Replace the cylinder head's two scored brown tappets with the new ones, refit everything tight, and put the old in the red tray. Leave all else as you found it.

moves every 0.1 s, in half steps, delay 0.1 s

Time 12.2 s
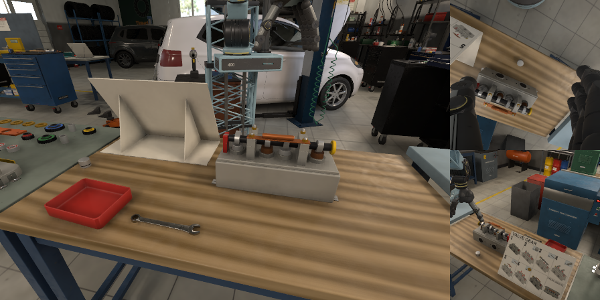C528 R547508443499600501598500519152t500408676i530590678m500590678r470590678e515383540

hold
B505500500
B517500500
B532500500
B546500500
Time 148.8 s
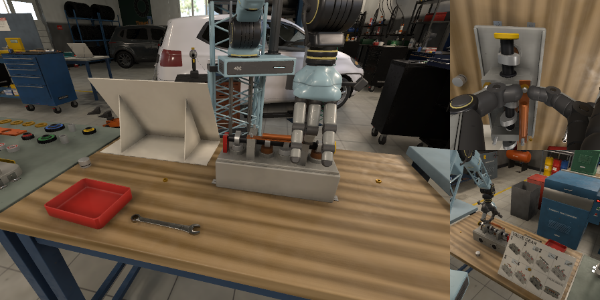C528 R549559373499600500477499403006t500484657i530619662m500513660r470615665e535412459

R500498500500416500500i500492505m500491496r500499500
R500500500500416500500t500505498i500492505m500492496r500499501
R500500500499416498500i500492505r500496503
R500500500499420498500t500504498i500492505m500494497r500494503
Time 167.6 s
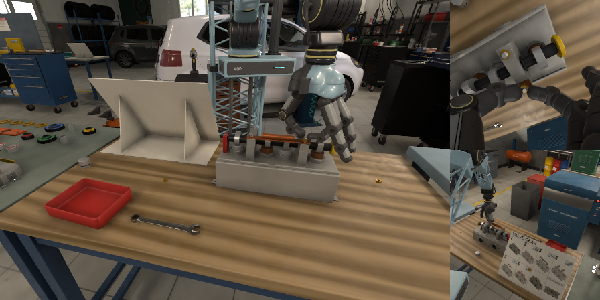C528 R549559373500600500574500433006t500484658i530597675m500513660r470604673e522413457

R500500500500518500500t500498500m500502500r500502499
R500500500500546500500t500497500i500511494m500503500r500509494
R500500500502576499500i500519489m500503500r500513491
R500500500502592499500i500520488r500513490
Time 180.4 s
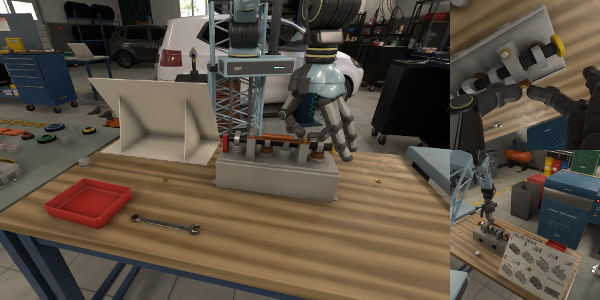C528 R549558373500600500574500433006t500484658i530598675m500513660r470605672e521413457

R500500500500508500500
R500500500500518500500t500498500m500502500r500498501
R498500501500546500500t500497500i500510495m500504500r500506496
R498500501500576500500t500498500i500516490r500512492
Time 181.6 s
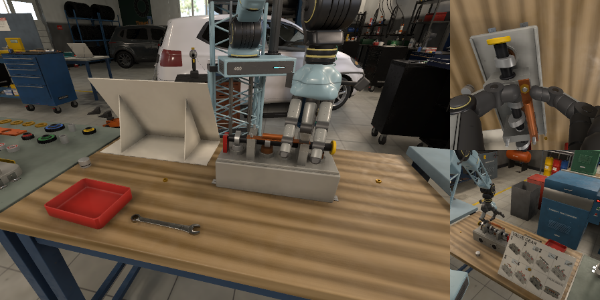C528 R549558373500600500452500412013t500481658i530624657m500517660r470624657e540412460

R500500500500594500500i500501500
R501500502500586500500
R500500500500556500500
hold
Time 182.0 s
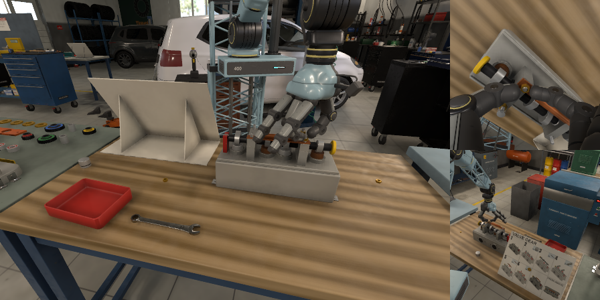C528 R549558373500600500408500461013t500481658i530626656m500517660r470624657e549413461

hold
hold
Rt500502500m500498500
Rt500501500m500499499
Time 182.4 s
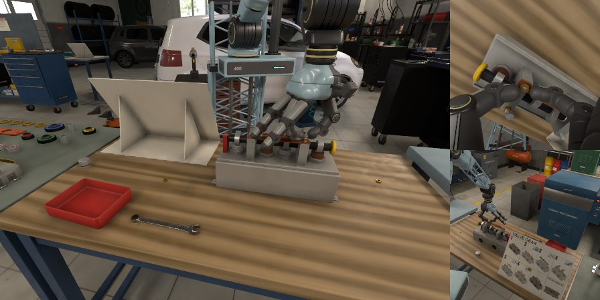C528 R549558373500600500405500470013t500481658i530625657m500517660r470624657e550413461

R500500500500498500500t500503498i500498501m500494497r500498502
Rt500501500i500499500m500498500r500501500
R500500500500494500500i500501499m500499500
R501500502500484500500t500504498i500498502m500493497r500496503
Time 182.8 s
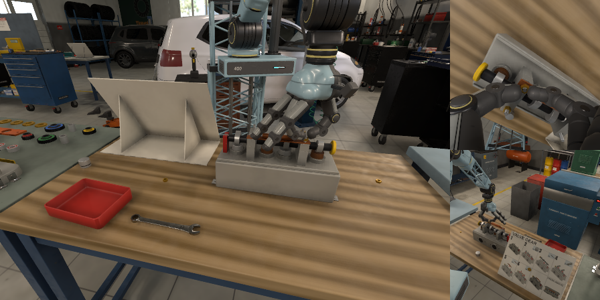C528 R549558373499600500405499469008t500483657i530623658m500514659r470624657e550413461

R500500500500454500500t500509495i500494505m500486492r500493506
R500500500500424500500t500510495i500493506m500484491r500492507
R500498500500408500500t500507497i500492506m500488494r500493505
R500498500500406500500i500492506r500494504e448494495
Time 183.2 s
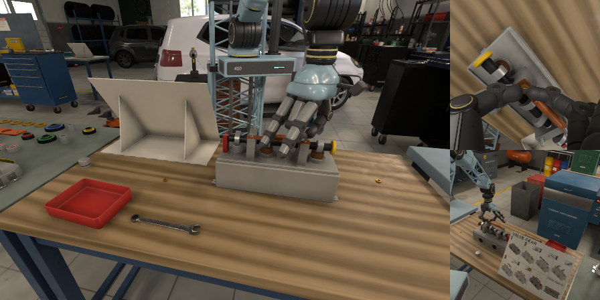C528 R549558373499600500424500435006t500484657i530618662m500513660r470615665e546413461

R500500500500406500500t500506497i500492506m500489494r500495503
R498500501500406500500t500505497i500492505m500490494r500493504
R500500500500406500500i500492505m500492495r500493504
R500500500499406498500t500504498i500492505m500493496r500493504
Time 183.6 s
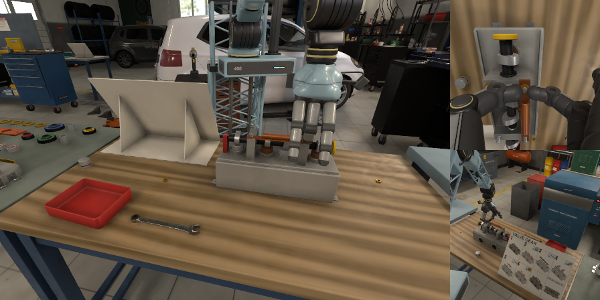C528 R549558373499600500481500402006t500484657i530608669m500513660r470606671e536412459

R500500500499404498500i500492505r500493504
R500500500500404500500t500503498i500493504
R500500500500406500500i500496502m500494496r500496502
R500498500500412500500i500498501m500494497
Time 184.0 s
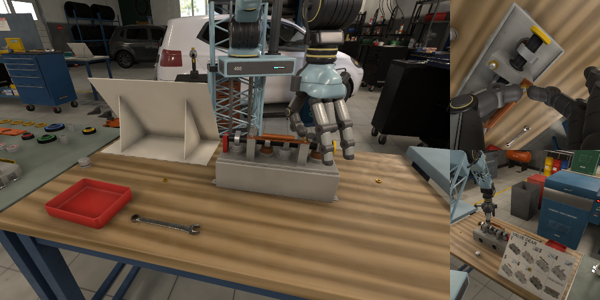C528 R550558373500600500548500412006t500484657i530599675m500513660r470599675e527412458

R500498500500444500500i500498501
R500500500500478500500t500504498r500498500
hold
Rm500493496r500498501
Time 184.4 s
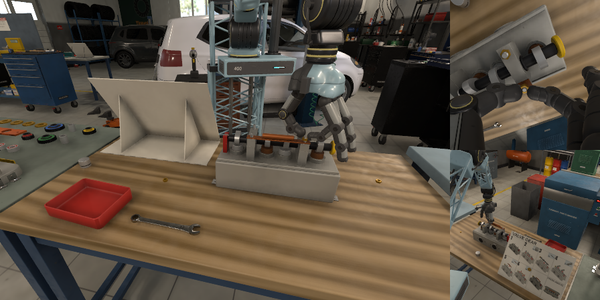C528 R550558373500600500575500433006t500484657i530597676m500513660r470596676e522413457

Rt500503499m500495498
Rt500501499m500498499r500500501
R500500500500504500500t500499500m500501500r500501500
R500500500500508500500
R500500500500518500500t500498500m500502500
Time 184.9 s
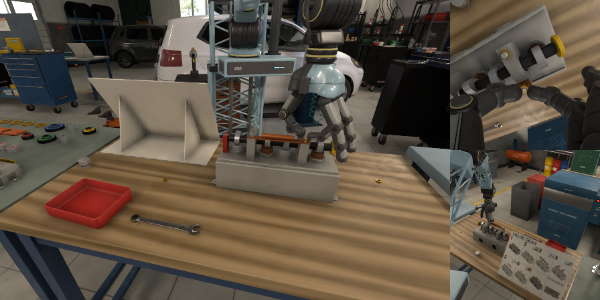C528 R549558373500600500574500432006t500484657i530597676m500513660r470596676e522413457

R500500500500546500500t500497500i500510494m500503500r500510494
R500500500500576500500i500516490m500503500r500519488
R500498500500592500500i500520487r500520487
R500498500500594500500i500516489r500516489
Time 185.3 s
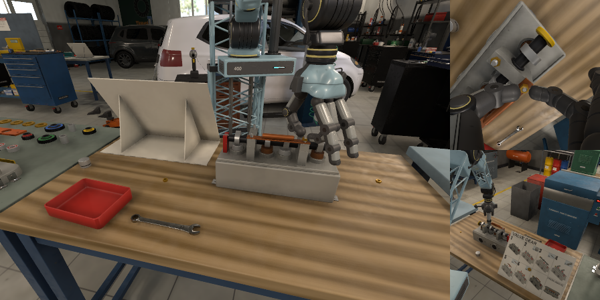C528 R550558373500600500542500409012t500481657i530609669m500516660r470609669e526413458

R500500500500594500500i500512491r500511492
R500502500502594499500t500500501r500507494
R500500500502594499500i500503497
R498500501500594500500i500501499
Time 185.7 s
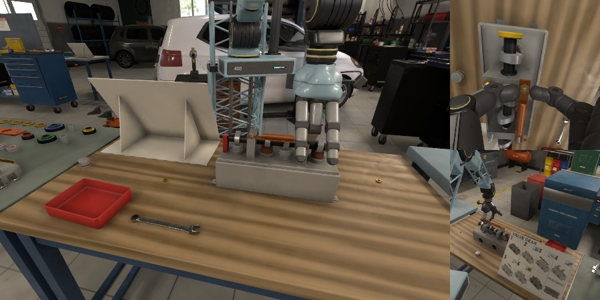C528 R550558373500600500476500403013t500481658i530624658m500517660r470623659e535412459

R501500502500594500500i500501499r500504496
R501500502500594500500r500505496
R500500500500594500500
R500500500500588500500
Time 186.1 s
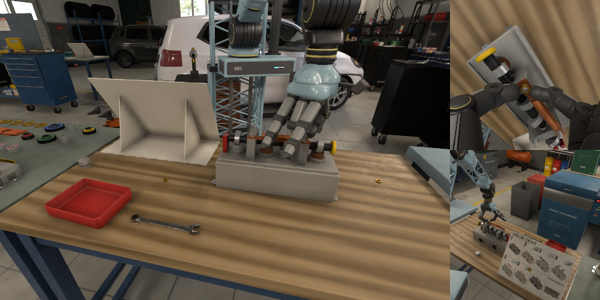C528 R550558373500600500425500434013t500481658i530624657m500517660r470622660e544412461

R500500500500556500500r500501499e520504502
hold
hold
hold
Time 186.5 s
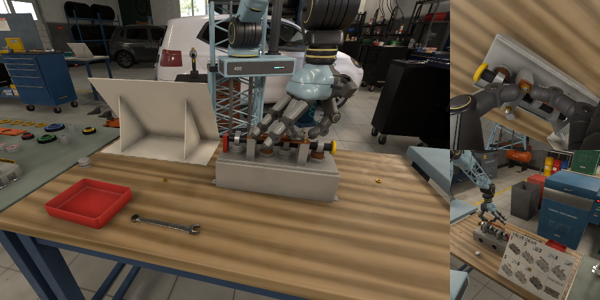C528 R549558373500600500405500470013t500481658i530624657m500517660r470625657e549413461

Rt500502500m500498500
Rm500499500
Rt500504498i500498501m500495498r500498502
R500500500500498500500t500501500i500500499m500499500r500500499
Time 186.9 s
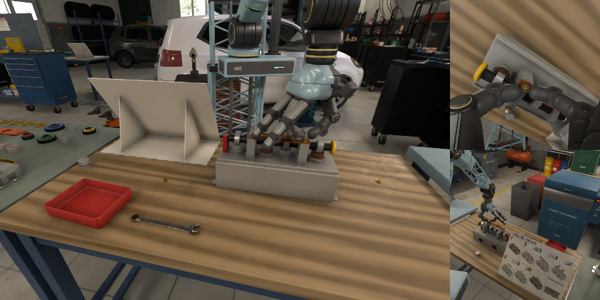C528 R549558373500600500405500469010t500482658i530624657m500516660r470625657e549413461

R500500500500494500500i500501499m500499500
R500500500500484500500t500504498i500498502m500493497r500498501
R500500500500454500500t500509495i500495504m500486492r500497503
R501498502500424500500t500510494i500492506m500484491r500495504
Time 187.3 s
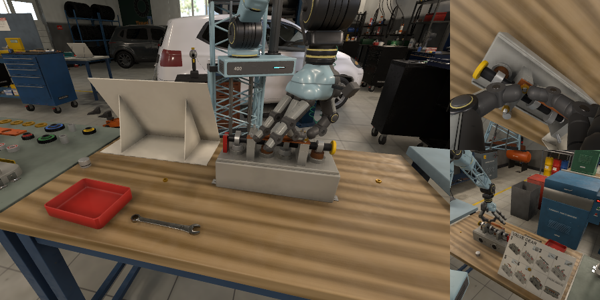C528 R549558373500600500408500461006t500484657i530623658m500513659r470619662e548413461

R501498502500408500500t500506497i500492506m500489495r500493505
R501498502500406500500i500492506m500490495r500492505
R500498500500406500500t500505497i500492505m500491495r500492505
R500498500498406501500t500504497i500492505m500492495r500492505
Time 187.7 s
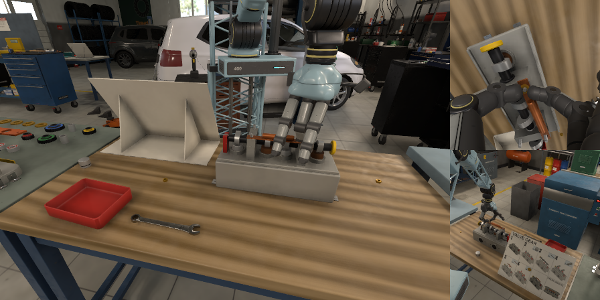C528 R549558373500600500450500414006t500484658i530613666m500513660r470610668e541412460

R500498500498406501500i500492505m500493496r500492505
R500498500500406500500t500503498i500493504m500494497r500492504
R500498500500406500500i500493504
R500498500500406500500i500493504m500495497r500496502
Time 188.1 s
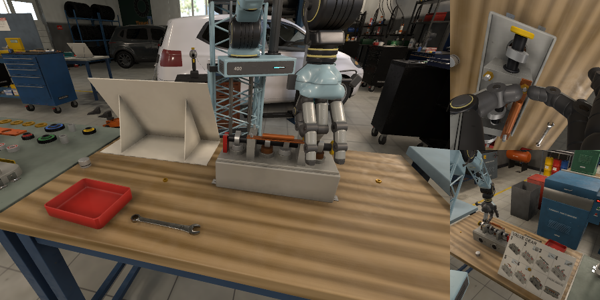C528 R549558373499600500515500401006t500484658i530603671m500513660r470600674e532412459

R500498500500406500500r500495502
R500498500500412500500t500504498i500494503m500494497
R500498500499442498500
hold
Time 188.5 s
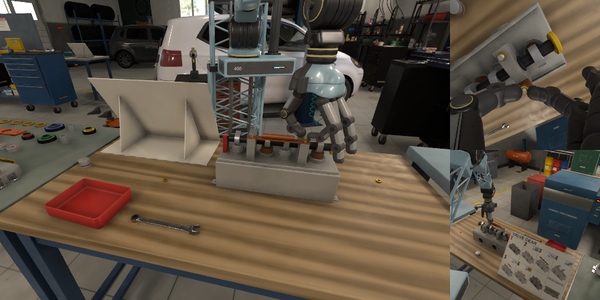C528 R550558373499600500571500430006t500484658i530596675m500513660r470595676e524413457

hold
Rm500495497
Rt500503499m500496498
Rt500501499m500499499
R500498500500502500500t500499500m500501500
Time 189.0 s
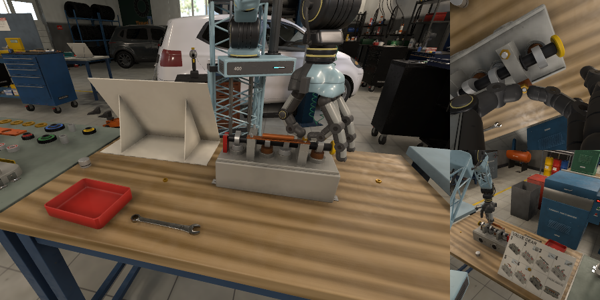C528 R550558373500600499574499433006t500484658i530595676m500513660r470595676e522413457

R500498500500508500500
R500500500500518500500t500498500m500502500
R500500500500546500500t500497500i500511494m500503500r500511494
R500500500502574499500i500520489m500503500r500517491
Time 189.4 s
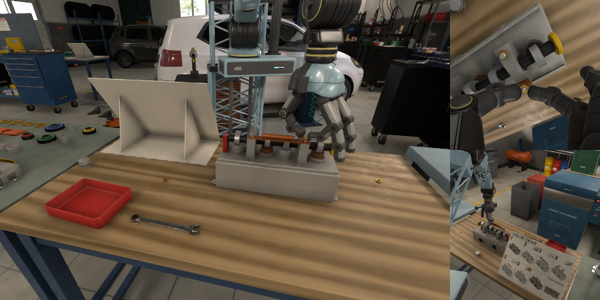C528 R549558373500600499567499426008t500483658i530595676m500514660r470595676e523413458

R498500501502592499500i500520488r500517490
R498500501503596500500i500514491r500515490
R501500502501594502500i500511492r500513490
R501500502500594500500i500508494r500510493
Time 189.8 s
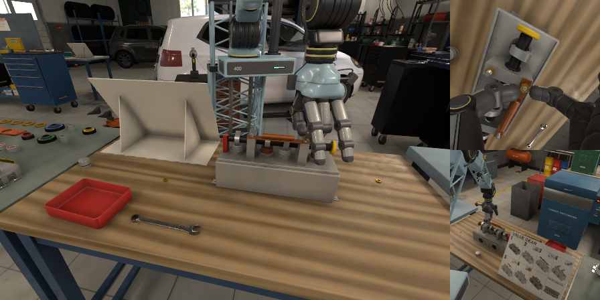C528 R549558373500600500509500400013t500481658i530617663m500517660r470616664e531412459

R500502500500594500500i500505496r500507495e536500506
R497500500500594500500
R500502500500594500500i500501499
R501500502502594499500
